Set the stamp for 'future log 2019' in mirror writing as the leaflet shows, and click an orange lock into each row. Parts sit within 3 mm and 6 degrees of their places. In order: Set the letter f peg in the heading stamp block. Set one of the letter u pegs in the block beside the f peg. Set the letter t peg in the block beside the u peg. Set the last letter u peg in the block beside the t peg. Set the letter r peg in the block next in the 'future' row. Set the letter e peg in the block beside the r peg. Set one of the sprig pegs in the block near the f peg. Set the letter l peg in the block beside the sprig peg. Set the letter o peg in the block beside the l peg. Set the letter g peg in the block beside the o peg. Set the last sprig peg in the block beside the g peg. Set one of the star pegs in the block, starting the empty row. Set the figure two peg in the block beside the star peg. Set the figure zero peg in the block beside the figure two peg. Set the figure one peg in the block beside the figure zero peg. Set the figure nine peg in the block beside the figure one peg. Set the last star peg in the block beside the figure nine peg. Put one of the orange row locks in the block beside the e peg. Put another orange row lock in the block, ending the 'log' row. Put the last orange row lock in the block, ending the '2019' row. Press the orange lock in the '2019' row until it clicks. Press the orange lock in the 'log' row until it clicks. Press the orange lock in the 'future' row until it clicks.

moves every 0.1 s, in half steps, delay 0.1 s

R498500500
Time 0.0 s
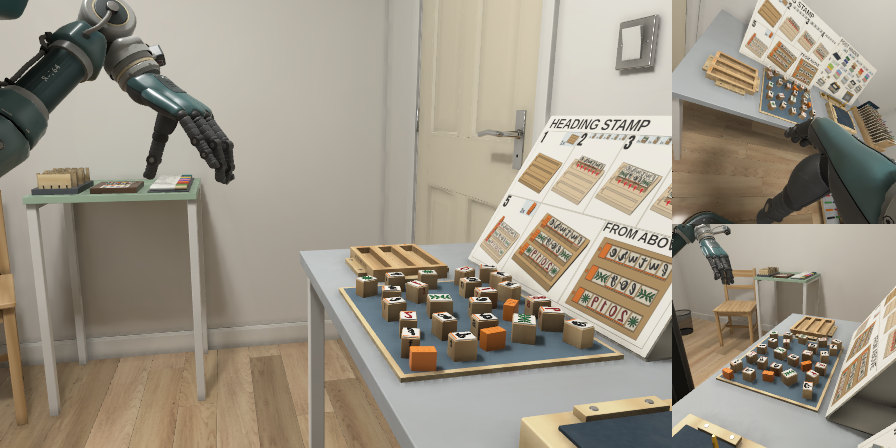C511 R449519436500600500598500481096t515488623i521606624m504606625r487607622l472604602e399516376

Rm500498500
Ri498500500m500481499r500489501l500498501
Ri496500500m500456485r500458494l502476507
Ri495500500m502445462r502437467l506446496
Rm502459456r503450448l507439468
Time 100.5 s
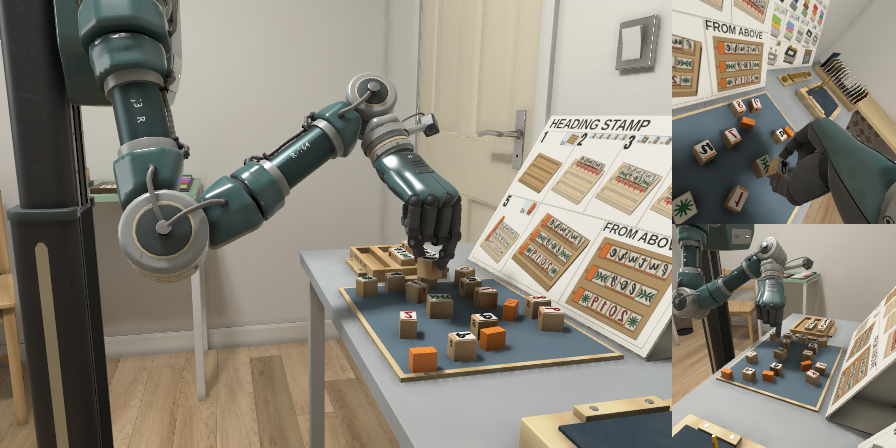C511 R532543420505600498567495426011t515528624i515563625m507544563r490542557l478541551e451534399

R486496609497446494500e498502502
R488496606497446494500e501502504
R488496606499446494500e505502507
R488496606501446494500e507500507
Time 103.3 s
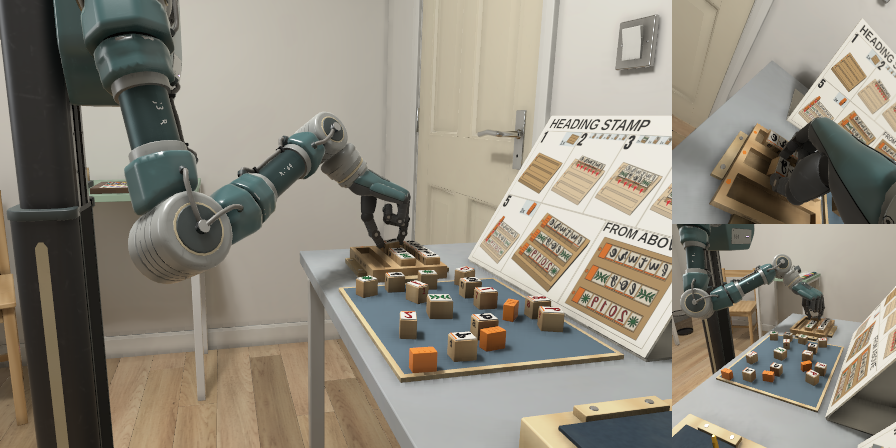C511 R527553478510599505598490517011t515529624i515564626m507545563r490543556l478542551e456535405

R506508497496500519500
R503504495496500513500
R502504498
hold
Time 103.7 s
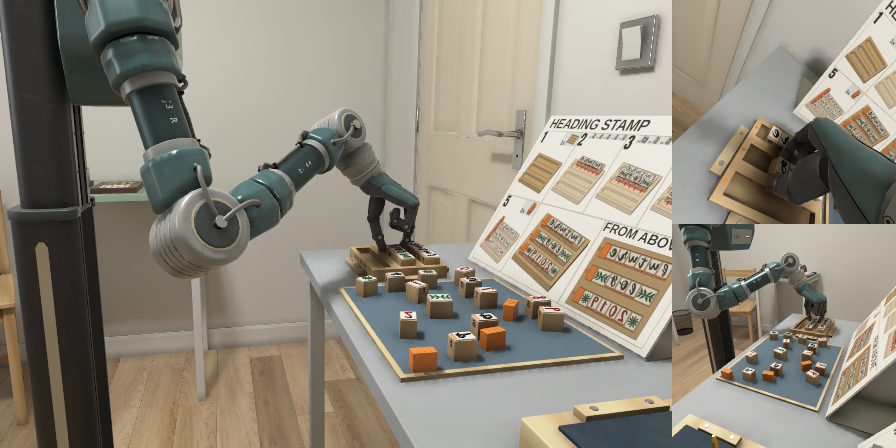C511 R528555477500600502598500518011t516529624i515564626m507545563r490543556l478542551e459535407

R498500500
hold
hold
R496500501t502516495i502484495
R494500501t501505499i501494499
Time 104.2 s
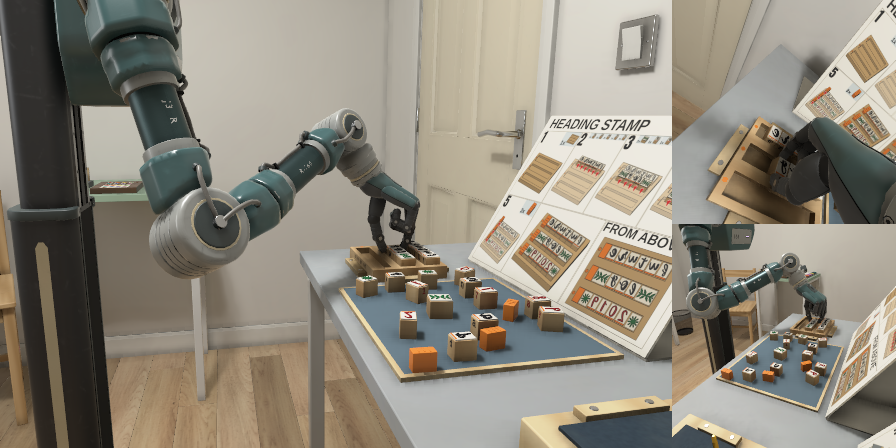C511 R528555477500600502598500518011t516529624i515564626m507545563r490543556l478542551e459535407

Rt500499500i500501500
Rt500498500i500501500
R496496501t500498500i500501500
R498492500t500497500i500501500
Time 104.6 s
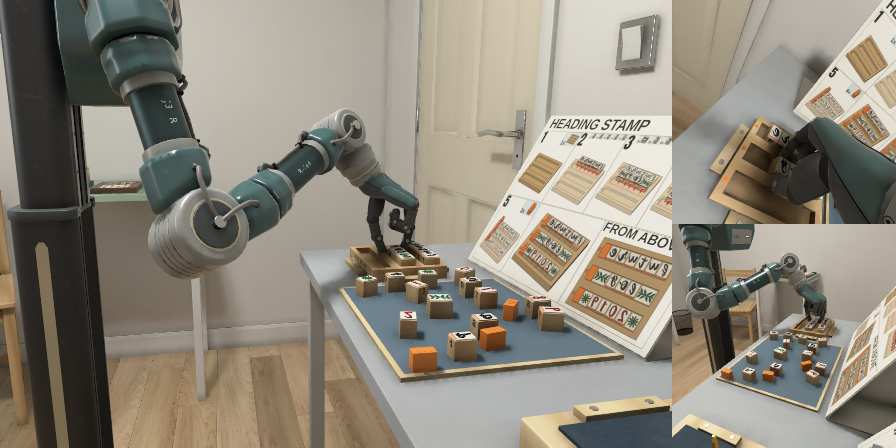C511 R527555477500600502598500518014t515527624i515567626m507545563r490543556l478542551e459535407

R498488500i500502499
R498484502
R498476502m500499502r500499502l500499501
R498470500500498500500t500499500m500499506r500497503l500499504
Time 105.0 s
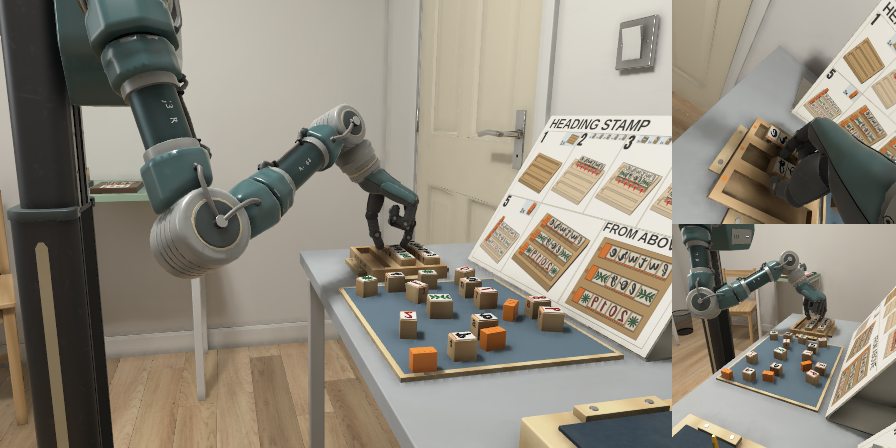C511 R527551477500600502598500518017t515525624i515569625m507545563r490543556l478541551e460535407

R499470494500494500500r500498506l500499503
R501474484500490500500m500500506r500500504l501499505
R504480467500480500500m500500502r500500503
R506486448500468500500m500500502r500500502l500500503e503466422
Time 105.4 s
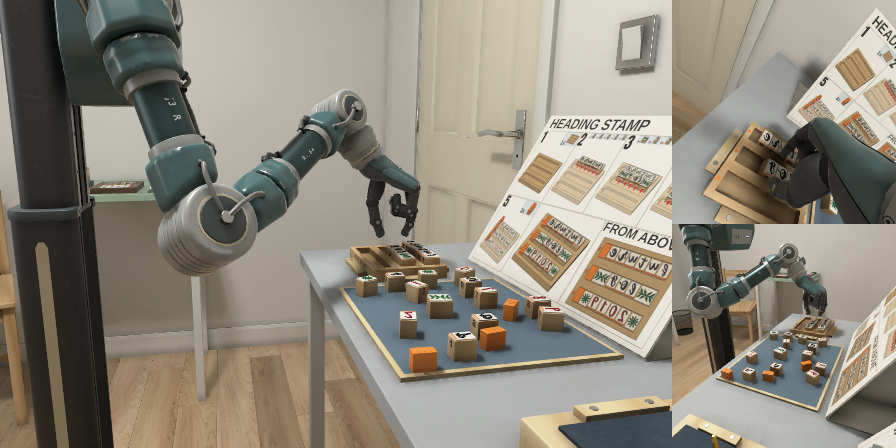C511 R528546475500600502597500524017t515524624i515570625m507544570r490541562l478540556e462532403

R506492427500456502500m500500502r500500502l500500502
R510498413500446502500r500500502
R510500406500442500500m500500502r500500502
R510498404500440500500m500500502r500500502l501500501
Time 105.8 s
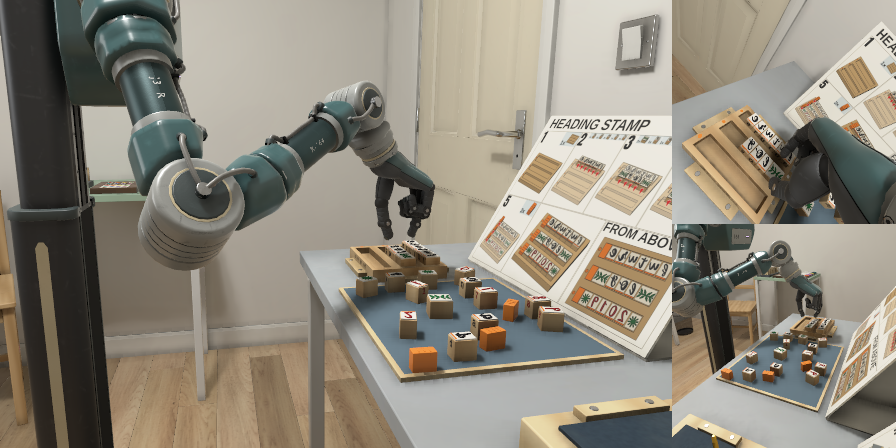C511 R530545458499600501583500555017t515524624i515570625m507544572r490541564l478540558e460519380

R510498404500440500500
R510498404500442500500m499500502
R510498404500442500500e493442454
R510498406502442500500l500499500
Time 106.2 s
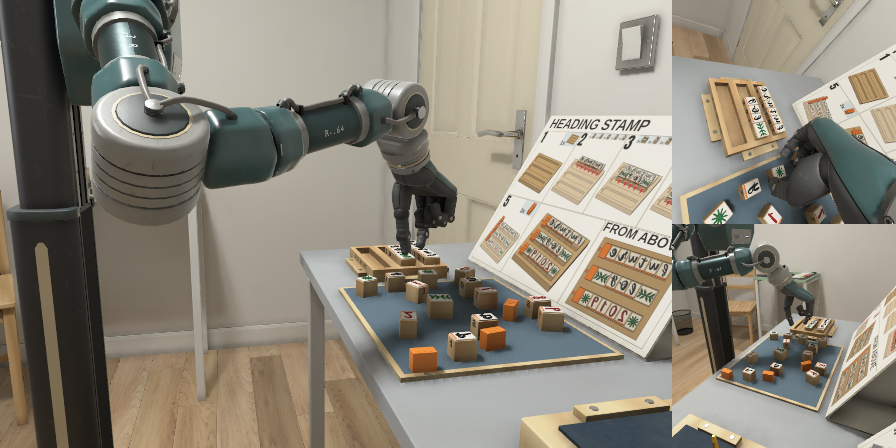C511 R533545435499600500547501588017t515524624i515570625m506543574r490541566l479540559e458503364

R510504415502444500500
R509506421500450500500
R506510436500458500500
R503512451500468500500
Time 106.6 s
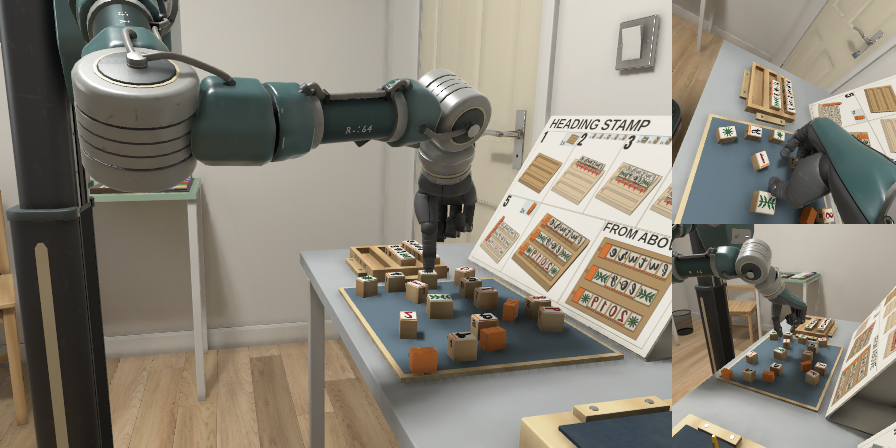C511 R535546417500600500512500599017t515524624i515570625m506543574r490541566l479539559e460499363

R500512467500478500500
R500510482500486500500
hold
R498502498498498500500
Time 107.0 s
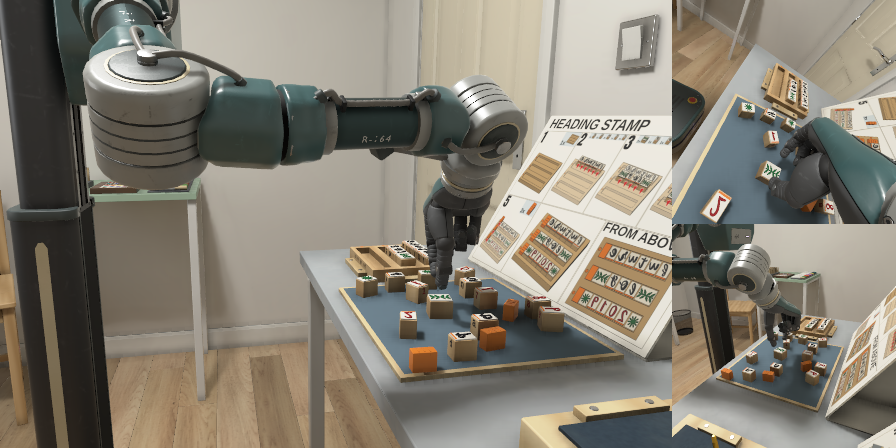C511 R536548412500600501501499600017t515524624i515570625m506543574r490541566l479539559e462499363

hold
hold
R498508502t500498500i500501500
R498518502
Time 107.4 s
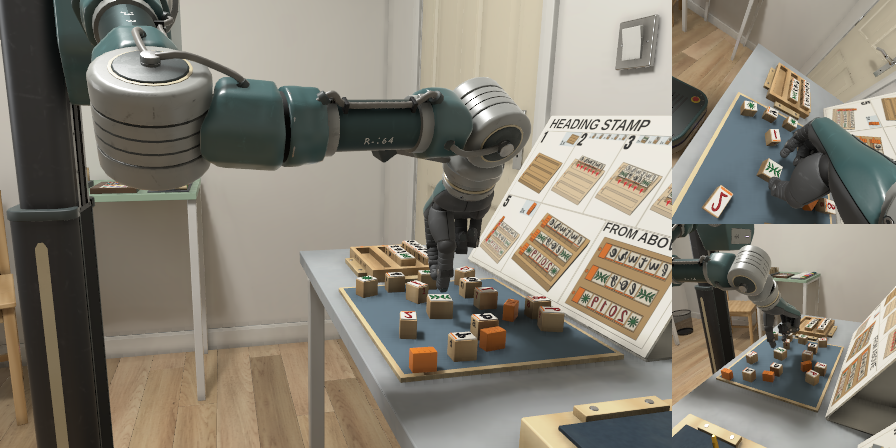C511 R536549412500600500500500600017t515524624i515570625m506543574r490541566l479539559e462499364

R498524502
R498524502
R496520503
R496514501
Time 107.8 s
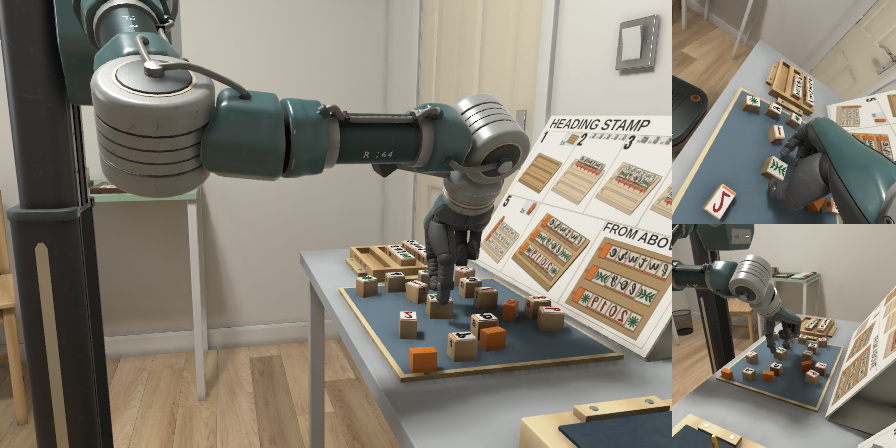C511 R536554412499600500501500600020t515523624i515571625m506544575r490541566l479539559e462502365

R498508500
hold
R498498502
hold
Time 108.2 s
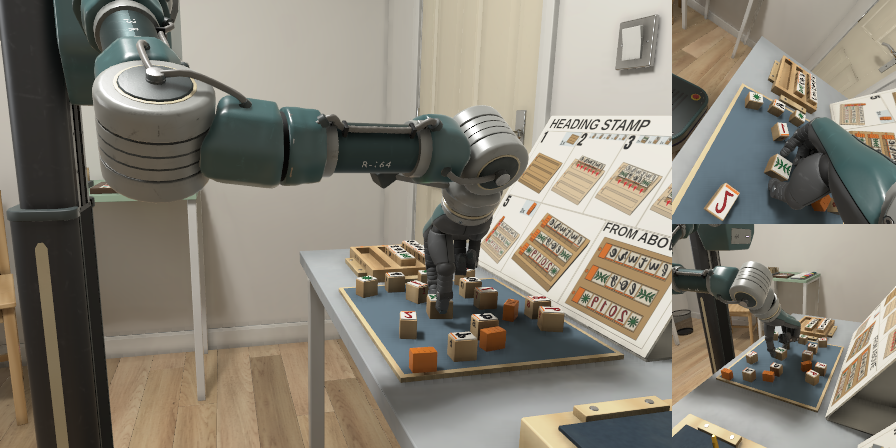C511 R536555412500600500501500600020t515523624i515571625m506544575r490541566l479539559e462502365

Rt500502500i500498500
Rt500505500i500496500
hold
Rt500504500i500496500
Rt500503500i500496500
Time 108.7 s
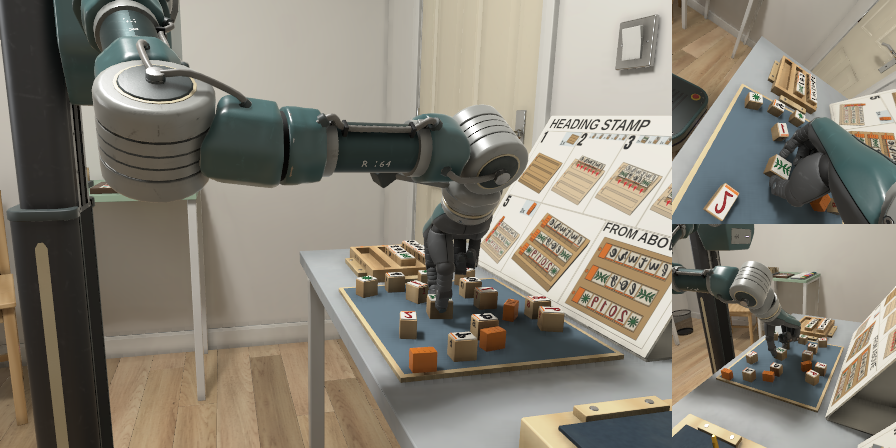C511 R536555412500600500501500600012t515528624i516567626m506544575r490541566l479539559e462502365

Rt500503500i500496500
Ri500497499
Rt501510497i501489497m500500497r500500498l500501498
Rt501518494i502482494r500500497l501500497
Rt502520493i503480493m500500497l501501497
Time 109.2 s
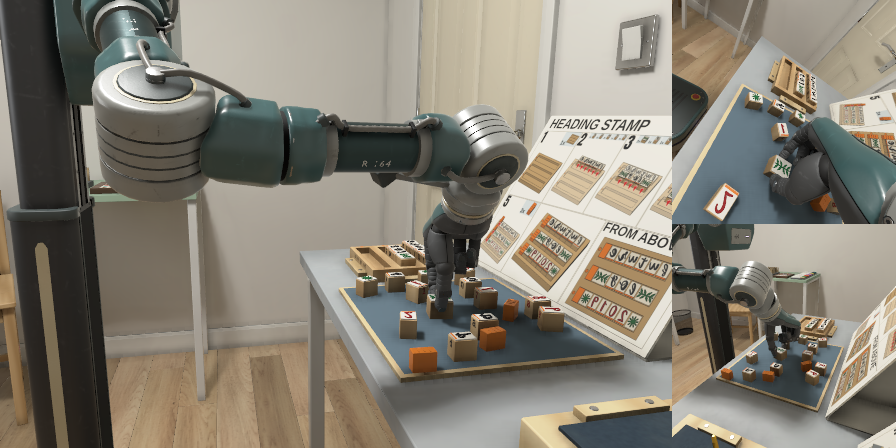C511 R536555412500600500501500600010t515529624i515565625m506544572r490541564l479539557e462502365

Rt501520493i503480493m500500497r500500497l501501497
R498490502m500500497r500500497
R498482502t502519494m500500497l500500498
R498468500m500500497r500500497l500500498
